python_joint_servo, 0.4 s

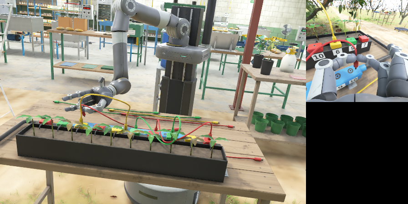R joints 31 70 15 107 10 -82 100, 753 -175 111, 96 -16 -23, -16 -99 1, 0, tips 0 -14 158, 30 95 176, 0 7 161, -30 101 174. Torso joints 875. Base. Camera 1640 534 572, -87 -36 -34, -41 91 9
arm.servo_j([0.545, 1.230, 0.257, 1.860, 0.175, -1.437, 1.746])
arm.gripper.move(0.000)
arm.move_thumb(0.000, -0.014, 0.158)
arm.move_index(0.030, 0.095, 0.176)
arm.move_middle(0.000, 0.007, 0.161)
arm.move_ring(-0.030, 0.101, 0.174)
torso.move(0.875)
base.move(0.000, 0.000, 0.000)

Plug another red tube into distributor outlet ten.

arm.servo_j([0.540, 1.288, 0.256, 1.811, 0.173, -1.472, 1.767])
arm.move_thumb(0.000, -0.009, 0.156)
arm.move_index(0.030, 0.094, 0.176)
arm.move_middle(0.000, 0.000, 0.157)
arm.move_ring(-0.030, 0.107, 0.170)
